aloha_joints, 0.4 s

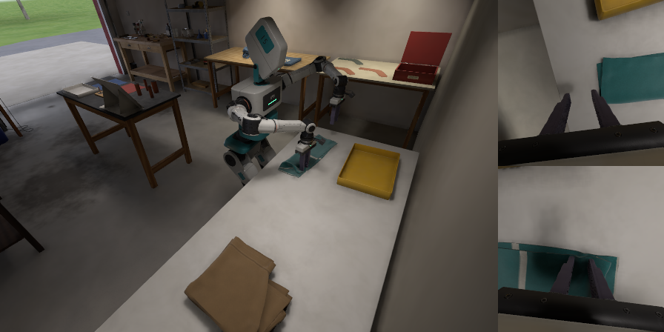R joints 105 40 -111 100 -81 77 -114, 473 -193 21, 1 0 -100, -17 -99 0, 30. L joints 119 44 -114 98 -70 85 45, 472 237 116, 0 0 -100, -6 -100 0, 46. Torso joints 263. Base. Camera 883 -1229 872, -49 63 -61, 81 58 -5
[2.085, 0.776, -1.994, 1.702, -1.219, 1.485, 0.778, 0.36, 1.827, 0.700, -1.937, 1.739, -1.412, 1.341, -1.985, 0.24, 0.263, 0.000, 0.000, 0.000]

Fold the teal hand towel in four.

[2.085, 0.775, -1.994, 1.701, -1.218, 1.486, 0.777, 0.36, 1.823, 0.701, -1.939, 1.739, -1.412, 1.338, -1.985, 0.21, 0.262, 0.000, 0.000, 0.000]
